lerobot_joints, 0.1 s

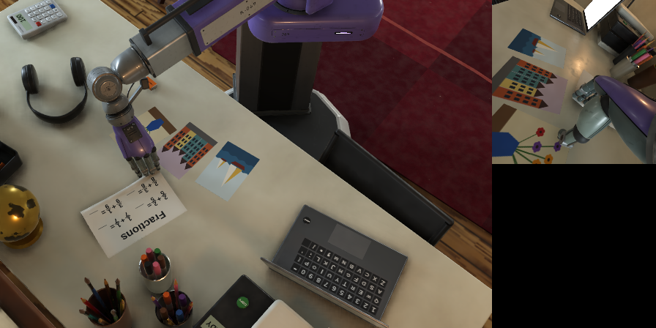R joints 58 79 87 30 -83 -92, 405 -399 36, -15 1 -99, 85 51 -13, 71, tips 15 5 122, 21 90 123, 3 92 124, -12 90 119, -28 91 104. Torso joints 600. Camera 1167 -239 1264, -51 6 -86, 6 100 3
{"j1.pos": 57.6, "j2.pos": 78.6, "j3.pos": 87.5, "j4.pos": 30.1, "j5.pos": -83.1, "j6.pos": -91.7, "grip.pos": 76, "thumb_x.pos": 14.7, "thumb_y.pos": 4.8, "thumb_z.pos": 122.0, "index_x.pos": 20.7, "index_y.pos": 89.9, "index_z.pos": 122.6, "middle_x.pos": 3.3, "middle_y.pos": 91.5, "middle_z.pos": 124.3, "ring_x.pos": -12.2, "ring_y.pos": 90.2, "ring_z.pos": 119.1, "little_x.pos": -28.0, "little_y.pos": 91.1, "little_z.pos": 103.5, "t1.pos": 600.4}

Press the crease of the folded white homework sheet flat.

{"j1.pos": 58.4, "j2.pos": 82.2, "j3.pos": 68.9, "j4.pos": 31.1, "j5.pos": -83.9, "j6.pos": -92.9, "grip.pos": 76, "thumb_x.pos": 14.6, "thumb_y.pos": 4.1, "thumb_z.pos": 122.8, "index_x.pos": 20.7, "index_y.pos": 89.3, "index_z.pos": 123.0, "middle_x.pos": 4.3, "middle_y.pos": 90.3, "middle_z.pos": 123.1, "ring_x.pos": -12.2, "ring_y.pos": 90.4, "ring_z.pos": 119.1, "little_x.pos": -27.9, "little_y.pos": 91.0, "little_z.pos": 103.5, "t1.pos": 600.7}
